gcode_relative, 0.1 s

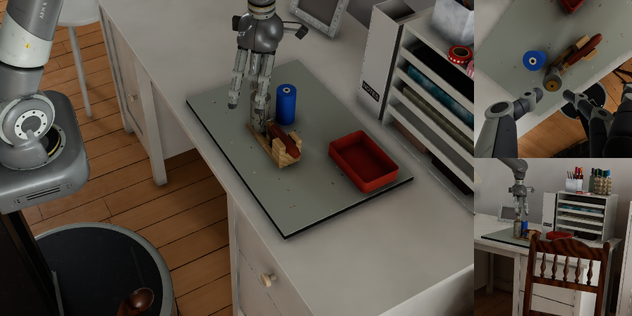R 600 -3 189, 0 0 -100, -62 -78 0, 37, tips 0 -31 176, 30 125 157, 0 29 178, -30 125 157. Base. Camera 179 -978 1051, 23 64 -73, 93 -36 -2

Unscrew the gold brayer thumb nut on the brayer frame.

G91 G1 X-0.6 Y0.2 Z-2.1 A0.1 B0.1 C-10.2 S38.0
